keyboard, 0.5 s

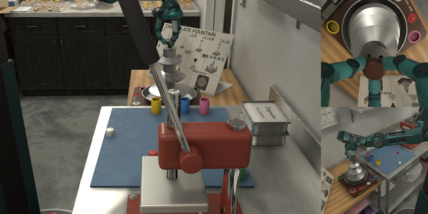R 38 374 1406, 0 100 0, -35 0 94, 25, tips 0 -22 152, 18 10 152, -17 10 151. Base. Camera 1458, 0 43 90, 100 0 0

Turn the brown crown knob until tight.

> e2 x14 thumb 0 -14 6 index 14 9 7 middle -12 9 7
